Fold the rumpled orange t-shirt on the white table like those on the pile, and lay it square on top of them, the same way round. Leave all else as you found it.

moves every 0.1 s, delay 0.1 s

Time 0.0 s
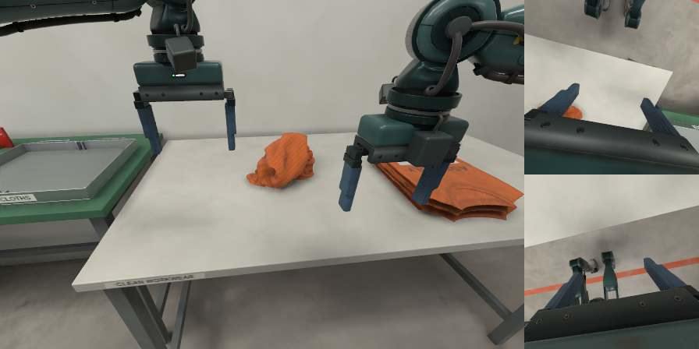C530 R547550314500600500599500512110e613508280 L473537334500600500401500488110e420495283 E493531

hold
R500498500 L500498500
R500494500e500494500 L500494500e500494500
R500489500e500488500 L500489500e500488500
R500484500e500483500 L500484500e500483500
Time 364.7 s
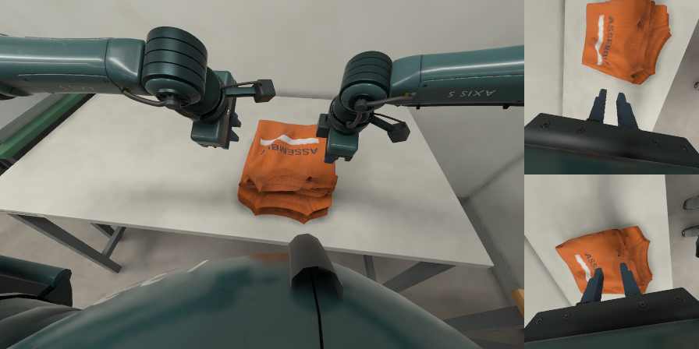C549 R542588341507595531480532407030e601518288 L488571340517583554485556418020e404527312 E510550

R496538513484498502500
R497533511487499502500
R499525508490500501500
R500515504494500501500
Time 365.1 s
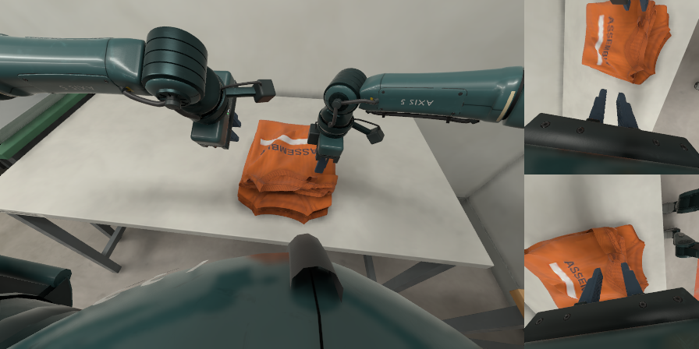C549 R540603347501599510481510402034e594529294 L488571340517583554485556418020e404527312 E510550

R500506501
R500501500500500500500
hold
hold
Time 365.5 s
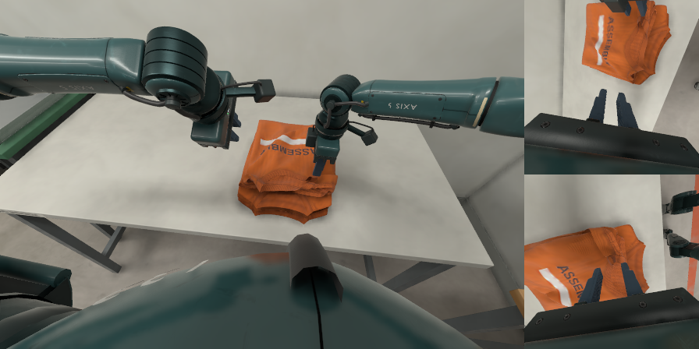C549 R540607348500600505481505402034e592533295 L488571340517583554485556418020e404527312 E510550

R501504500499499500500
R501510500498499500500
R501516499497500500500
R501519499497500500500
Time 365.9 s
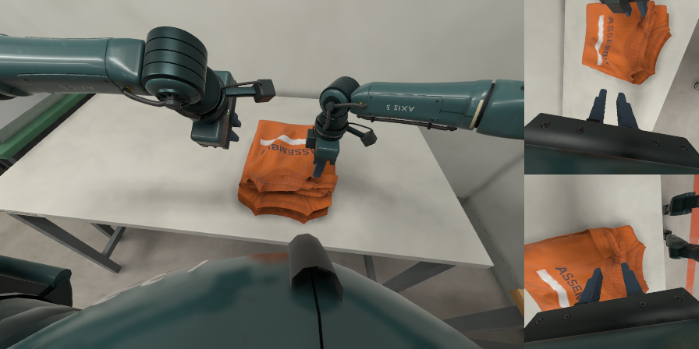C549 R540608348500600504482504402034e591534296 L488571340517583554485556418020e404527312 E510550

R501521499
R500520500499500500500
R500516500
R500511500
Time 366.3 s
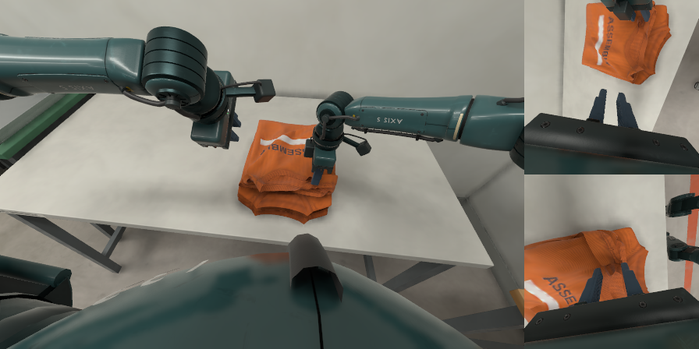C549 R540616348500600500482500402034e589539297 L488571340517583554485556418020e404527312 E510550

hold
R500502500500500500497
R500500500500500500509
R500500500500500500490
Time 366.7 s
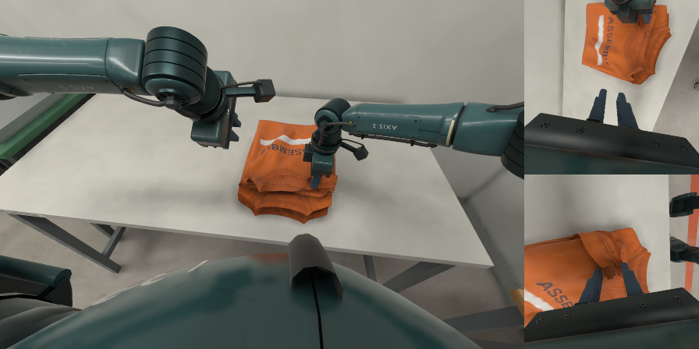C549 R540620348500600500482500402031e589541297 L488571340517583554485556418020e404527312 E510550

hold
hold
hold
hold
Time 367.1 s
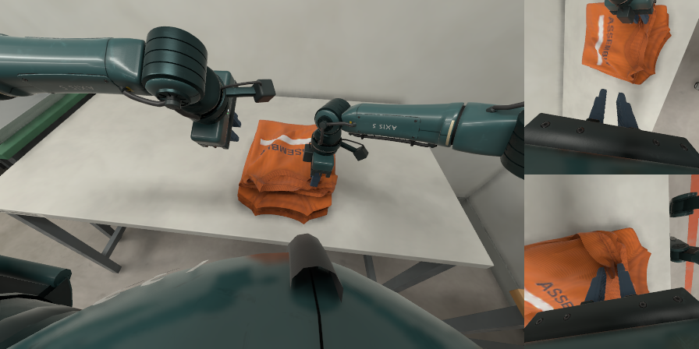C549 R540620348500600500482500402021e589541297 L488571340517583554485556418020e404527312 E510550

hold
R500500500500500500490
R500500500500500500490
R500500500500500500491
R500500500500500500494
R500500500500500500495
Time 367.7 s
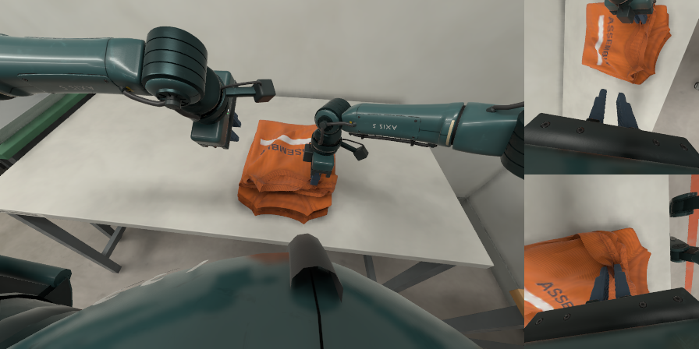C549 R540620348500600500482500402011e589541297 L488571340517583554485556418020e404527312 E510550

hold
hold
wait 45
R499497499502500499500
R499495497504500499500e505490498
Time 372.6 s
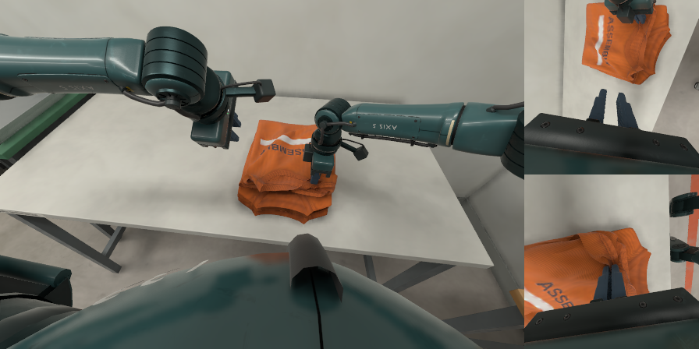C549 R540620348500600500482500402003e589541297 L488571340517583554485556418020e404527312 E510550

R499493495505500499500
R499492493507500499500
R498493492508500499500
R498495490509500499500
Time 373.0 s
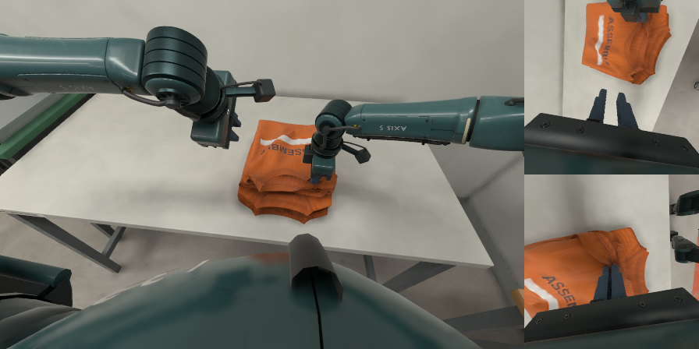C549 R540618346502600508482508402003e591536296 L488571340517583554485556418020e404527312 E510550

R498498490509500499500
R498501489508500499500
R498502489508500498500
R498504489508500498500
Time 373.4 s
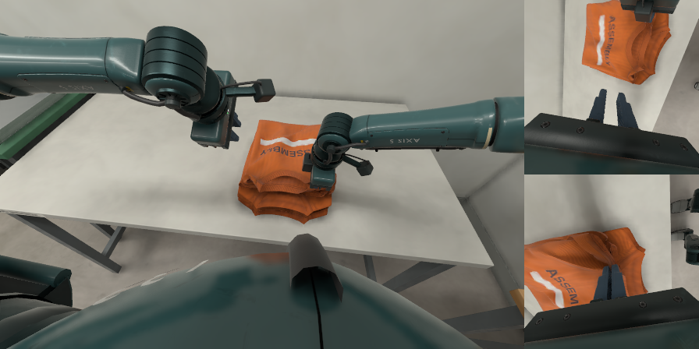C549 R539617341504598522482522404003e595533294 L488571340517583554485556418020e404527312 E510550

R498504490508500499500e501495499
R498505490508500499500
R498505490508500499500
R498506490508500499500
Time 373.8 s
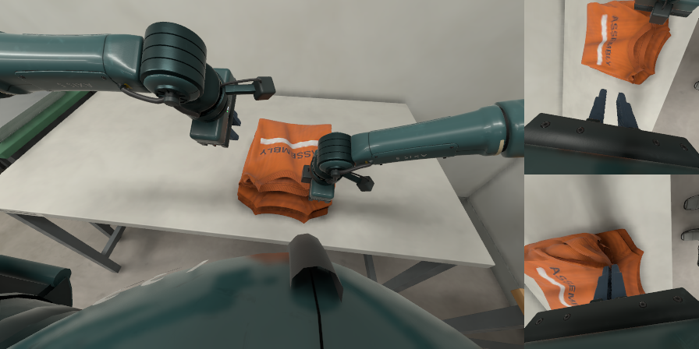C549 R539618338507594532483533407003e596531293 L488570340517583553485556418020e404527312 E510550

R499507491508500498500
R499507492508500498500
R498508493508500499500
R499509493508500499500
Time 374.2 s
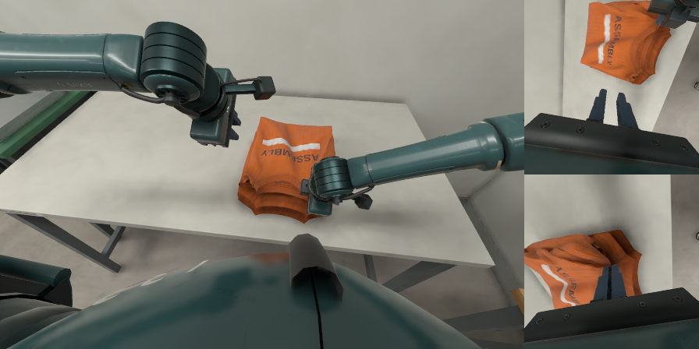C549 R538621334509589545484546412003e595533294 L488570340517583554485556418020e404527312 E510550

R499507495506500499500
R499504497504500499500
R499503498
R500501499501500500500
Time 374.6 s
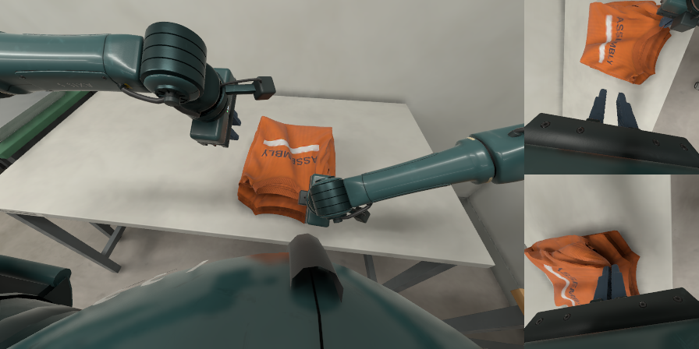C549 R537624332510585552485553417003e595537294 L488570340517583554485556418020e404527312 E510550

hold
hold
hold
R501501502
R502502504501500500500
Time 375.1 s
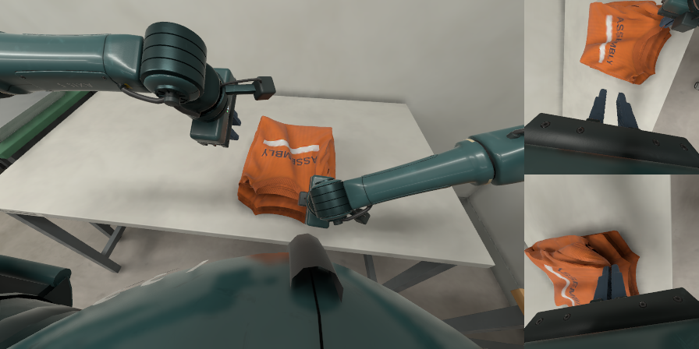C549 R537624332510585552485553417003e595538294 L488570340517583554485556418020e404527312 E510550

R502502504
R502502504501500500500e497499501
R502502505502501500500
R501502505502500500513
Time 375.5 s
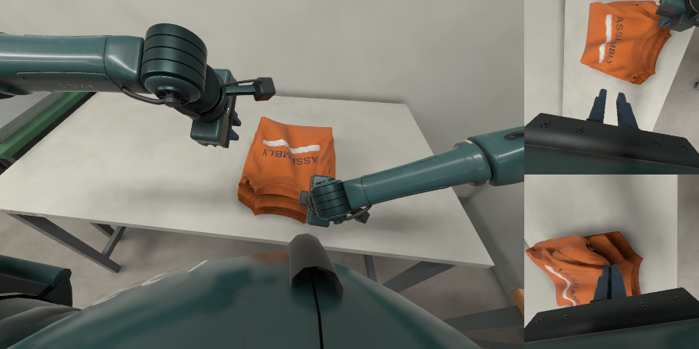C549 R538625334510584554485555418003e595539294 L488571340517583554485556418020e404527312 E510550

hold
hold
hold
hold
hold
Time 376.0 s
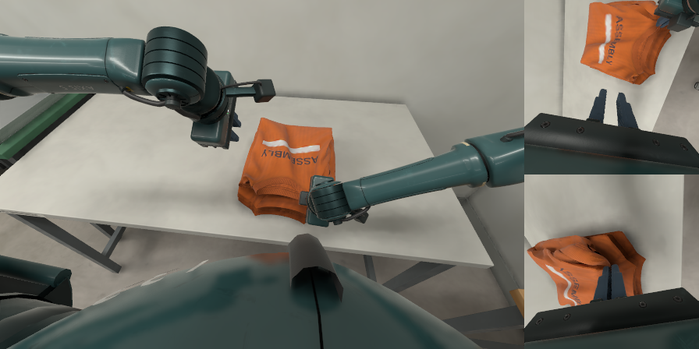C549 R539626335510583555485556418003e594539294 L488571340517583554485556418020e404527312 E510550

hold
hold
R500500499
R500499493499501500500
R499498486498501500500
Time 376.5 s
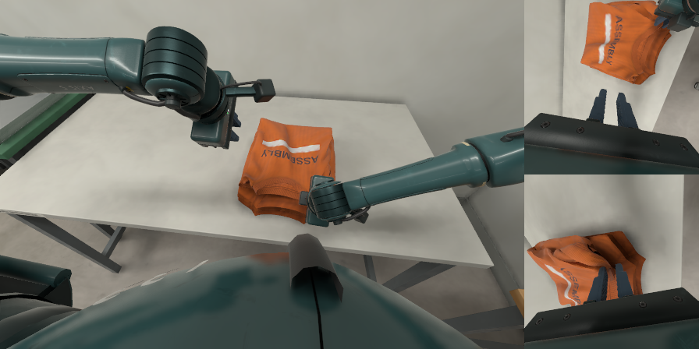C549 R539626335510583555485556418016e594539294 L488571340517583554485556418020e404527312 E510550

R499494483495500501500
R501488483492499501504
R504480488490500501500
R507474493491500502500
